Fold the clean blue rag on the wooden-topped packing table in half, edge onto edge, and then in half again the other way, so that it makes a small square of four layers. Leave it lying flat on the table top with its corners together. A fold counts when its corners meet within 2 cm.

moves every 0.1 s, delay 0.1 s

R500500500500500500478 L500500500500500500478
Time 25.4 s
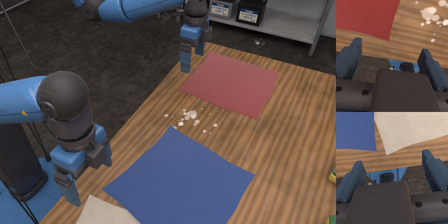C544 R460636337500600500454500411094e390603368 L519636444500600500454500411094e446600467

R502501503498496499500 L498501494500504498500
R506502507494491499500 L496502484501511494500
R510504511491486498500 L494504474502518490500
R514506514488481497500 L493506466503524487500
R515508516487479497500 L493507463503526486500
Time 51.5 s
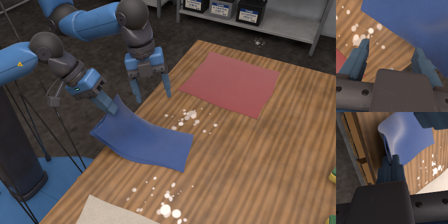C544 R463646399559581492573443461003e353614386 L491639406518598487402516489072e422610462

R494510506497501495500 L502507480503484507500
R493512506497501494500 L498509478504484507500
R492516507497501493500 L495515475503484508500
R491519507496502493500 L494522473503484507500
R492519507496502493500 L495527477502487506500
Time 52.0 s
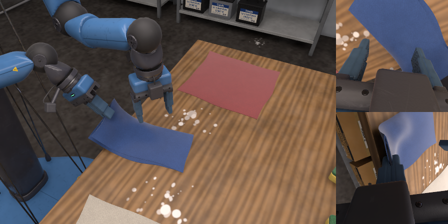C544 R459653403567573486565434463003e346614384 L491645393505600498409504459072e431603451

R492519507497501493500 L496529483501491504500
R494515506498500495500 L497528490
R496511505498500497500 L498522495500499501500
R498506503 L499512498
R499502501
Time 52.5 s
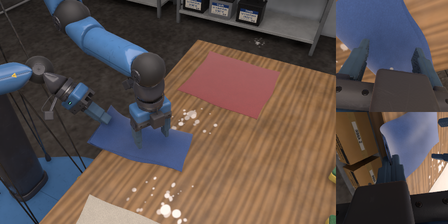C544 R456662406573566481558426466003e342614382 L489659386499600501414500449072e434599444

R499500500500500500500 L500500500499500499500
hold
R500500500
hold
L500504500
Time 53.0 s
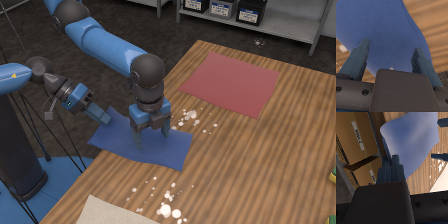C544 R456662406573565481557426466003e342614382 L489660386500600500414500449072e434599444

L500514500
L500520500
L500517500
R502500500500501500500 L501510499
R505500500500503500500 L503504498500502500500
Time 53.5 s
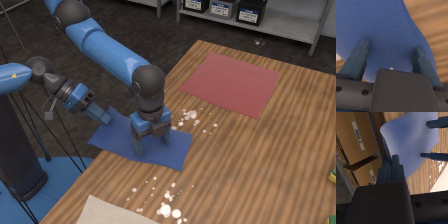C544 R456662406573565481557426466003e342614382 L489667386500600500414500449072e435599444

R510500500500504500500 L506502497500504500500
R517501500500506500500 L511502494500506500500
R521501500500508500500 L515502492500507500500
R519501499500507501500 L515502492500507500500
R516501499500506501500 L512502494500506500500
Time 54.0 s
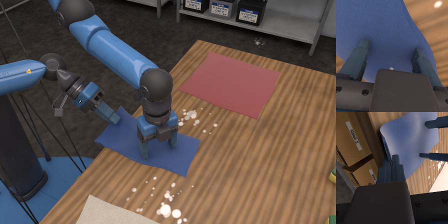C544 R464662406571565473553425460003e350614386 L494668383500600500409500458072e439594440

R513501500500504500500 L508502496500505500500
R509500500500503500500 L505502497
L503502499500501499500
hold
hold
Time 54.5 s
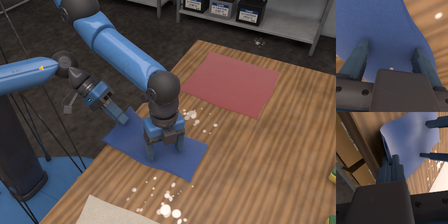C544 R469662406569565468551426457003e357614389 L498668381500600500407500463072e443589436

R501500500500500500540
R501500500500500500540
R500500500501500500540
R500501500501500500540
R501501500500500500540 L500502501501500500500
R501500500500500500540
R500499500500500500539
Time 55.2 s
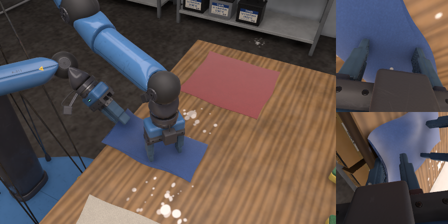C544 R469662406569565469551426456034e357614389 L498668381500600500407500463072e444589436

hold
R500500500
hold
hold
R500500500
R499500501
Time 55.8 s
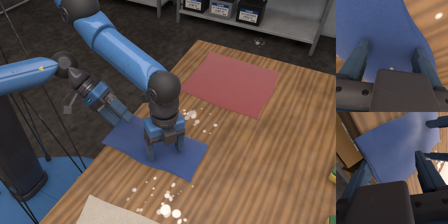C544 R468662406569565469551426456073e357614389 L498668381500600500407500463072e444589436

R498501502
R497502502 L500501501
R497504500500499500500 L499495501500501499500
R498505498500497500500 L498487503
R497507495501496501500 L496480507499504496500
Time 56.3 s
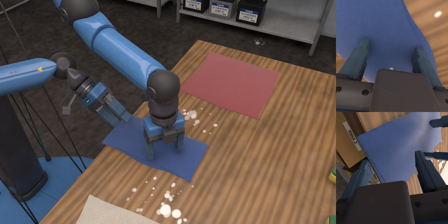C544 R467664406569565469551426457073e356614389 L497666381500600500407500464072e443590437

R495507493501495501500 L492475513498508493500
R494506493500494501500 L488476518497510491500
R495505493500495501500 L487480521497512489500
R496503492501496501500 L487485522497512489500
R497501492501496501500 L487489522497512489500
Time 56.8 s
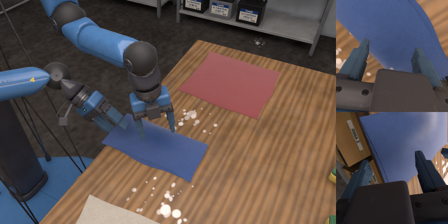C544 R465667402570567477557427461073e351614386 L492654390516598493403514481072e430603449

R497501492500497500500 L488492521497512489500
R497501493500497500500 L487493521497513489500
R498500493501497501500 L487493521497513489500
R497500493501497501500 L486494521497512489500
R497500493500497500500 L486495520496512489500
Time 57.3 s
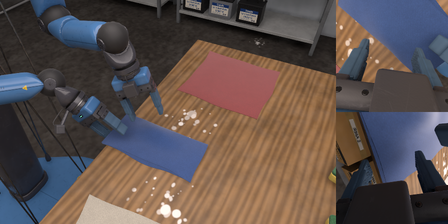C544 R464668398571568482560429464073e347614385 L485649401533592481406534502072e413612467

R497500494500497500500 L486496520496512489500
R497500494 L485498519497512489500
R497500494500498500500 L484499518497512489500
R498500494500498500500 L482501516496512489500
R498500494500498501500 L479504514496512489500
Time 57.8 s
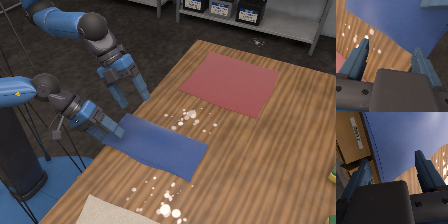C544 R462668394571569486562429467073e344614384 L476648412546582466418554520072e395614485

R498500496 L479509512497511489500
R499500497 L479514509497510490500
R499500498 L481518505497509492500
L487521503498507494500
R500500499 L493523501499504496500
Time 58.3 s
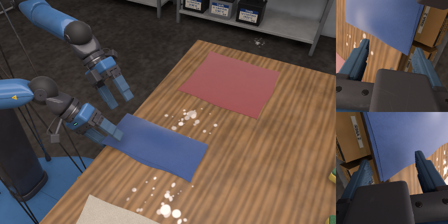C544 R461668393571569487563429468073e342614384 L466654417551571453433568530072e380610501

L499525499
L503525498
L506524497
R500499500 L510519495
R500498500 L515512493
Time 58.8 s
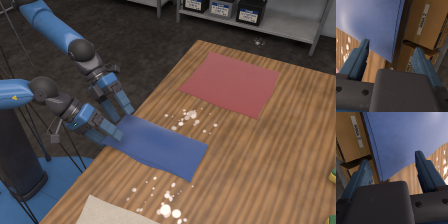C544 R461668392571569487563429468073e342614384 L467668416552569450437571532072e380610501

R500496500 L515501493
R501492499 L511489494
R501489499 L506482496
R501488500 L502481499
R500491500 L500486501
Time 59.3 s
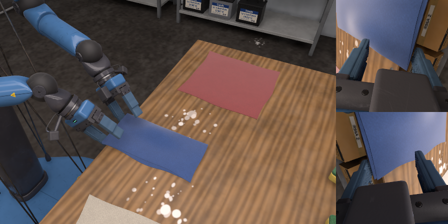C544 R462664392571569487563429468073e342614384 L472665413552569450437571532072e384612496

L500494501
hold
hold
R501500500500500500460 L500500499500500500460
R500500500500500500460 L500500500500500500460
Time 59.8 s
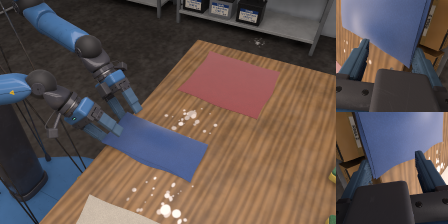C544 R462662392571569487563429468073e342614384 L473662413552569450437571532072e383612496

R500500500500500500460 L500500500500500500460
R500500500500500500460
R500499500500500500460
R500499500500500500463 L500500500500500500460
R500500500 L500500500500500500460
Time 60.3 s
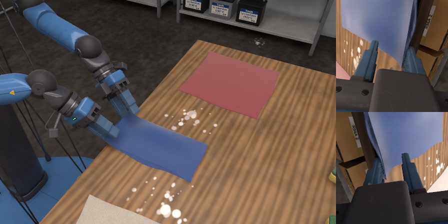C544 R462662392571569487563429468033e342614384 L473662413552569450437571532037e384612496

L500500500500500500468
hold
hold
hold
hold
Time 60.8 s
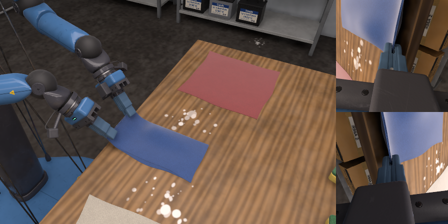C544 R462662392571569487563429468003e342614384 L473662413552569450437571532003e384612496

hold
R499494500501500502500 L499493501501500502500
R498483500503500505500 L498482501503500505500
R500471500504500509500 L499471500505500509500
R502463499506500512500 L502464499506500512500
R505464498507500513500 L505464498506500513500
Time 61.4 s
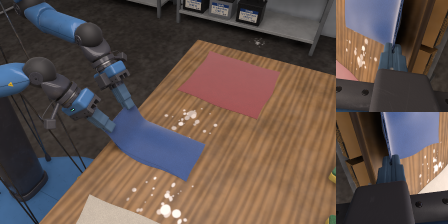C544 R461653392564576491569437465003e344614385 L472653413545576454431563535003e385612494

R507470497506500512500 L507470496506501512500
R507477497505500510500 L508477496506501510500
R507482497504500508500 L506482497505500508500
R504488497502500505500 L503488498503500505500
R501495499 L501495499501500502500
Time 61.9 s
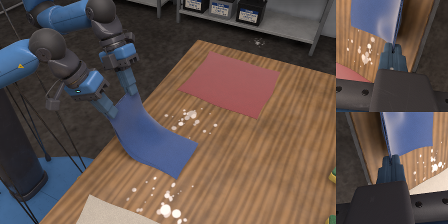C544 R465639390549587499580455459003e359614386 L475639411530587462421545541003e398614482

hold
hold
hold
R505500497502500505500 L506500497502500504500
R512500493505500509500 L512499493504500509500
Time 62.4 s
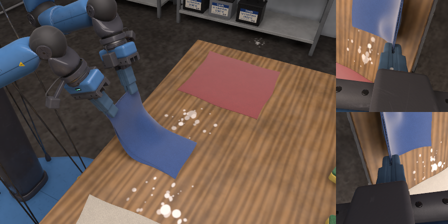C544 R465639390547588499580457459003e361614386 L475639411528588462420543541003e400614481

R518500489506500512500 L518499489506500512500
R522501486507501514500 L522499486507500514500
R524501485508501514500 L525500484508500515500
R524502485508500514500 L525501484508500515500
R527504483507500514500 L527503483508500515500
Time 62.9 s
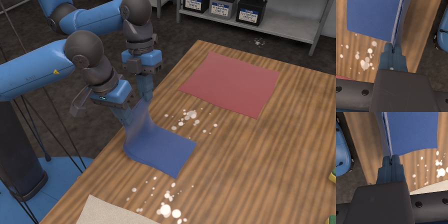C544 R476639383525596511587483455003e383608384 L487639404505596474412517545003e421611466

R529507481506500513500 L529507481507500514500
R528512480505500510500 L529513481506500511500
R527516481504500507500 L528518482505500509500
R524518484503501505500 L524520484504500507500
R520520487502501504500 L520521487503500505500
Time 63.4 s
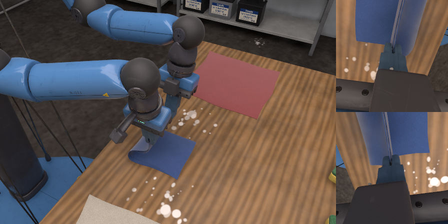C544 R492646373504598522589506454003e408592375 L503646394482597486412490546003e446595449

R515520491501500503500 L515520491502500504500
R512518494 L511518493501500503500
R507512496 L507513496
L502505499500500500500
hold
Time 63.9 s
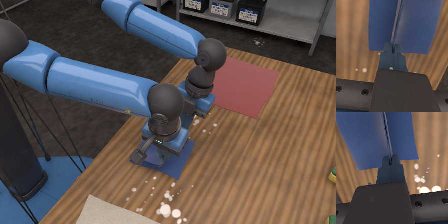C544 R499655369501597523588510454003e422576371 L510655390475596489413483545003e460578440

R498500501
hold
L500500500
hold
R500500500500500501540 L500500500500500500540
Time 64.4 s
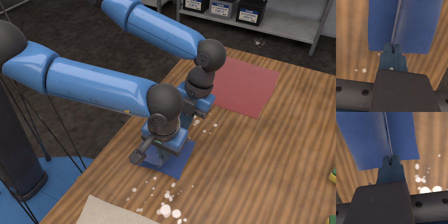C544 R498655369501597523588510454003e422576371 L509655390476596489413483545003e460578440

R500500500500500501540 L500500500500500500540
R500499500500500500540 L499500501500500500540
R500499500500500500540 L499499501500500500540
R499499500500500500540 L500499500500500500540
R500499500500500500540 L500499500500500500533
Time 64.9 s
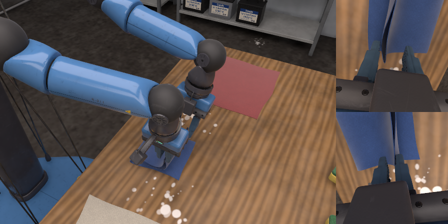C544 R499655369500597523588511454022e423575371 L509655390476596489413483545043e460578440

R500500500500500500540 L500500500
R500499500500500500530
hold
hold
hold
